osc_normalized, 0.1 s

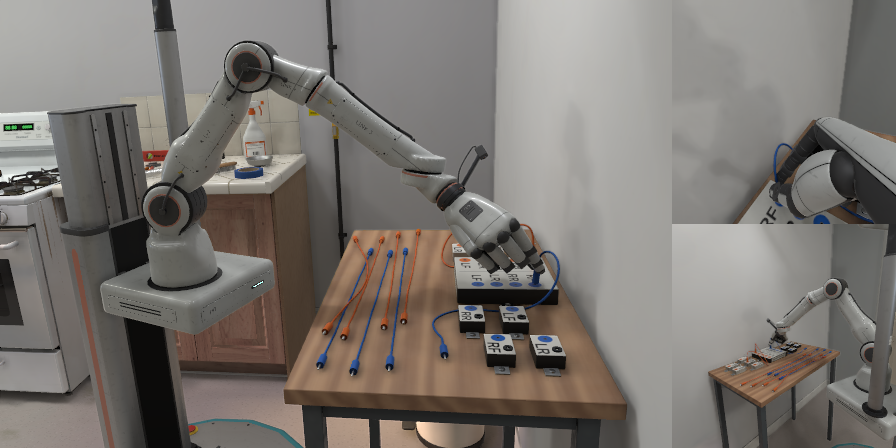R 803 202 939, 55 34 -76, 58 -81 6, 0, tips 24 55 177, 24 77 179, 9 62 90, -14 59 81, -31 59 73. Base. Camera 1008 -888 1347, -49 83 -28, 87 50 -6

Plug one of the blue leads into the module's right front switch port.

[-0.001, -0.001, -0.009, 0.000, 0.000, 0.000, 1.00, 0.000, 0.000, 0.000, 0.000, 0.000, 0.000, 0.000, 0.009, -0.006, 0.000, 0.000, 0.000, -0.003, 0.006, -0.004, 0.000, 0.000, 0.000]
